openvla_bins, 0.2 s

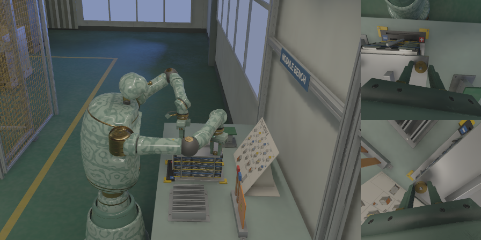R 188 173 1919, -2 90 43, -86 -24 46, 32. L 9 98 2066, -2 90 43, 19 -42 89, 38. Base. Camera 1155, 2 -90 -43

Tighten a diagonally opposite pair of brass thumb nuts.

128 128 128 130 45 89 88 128 128 128 128 46 90 88 128 128 128
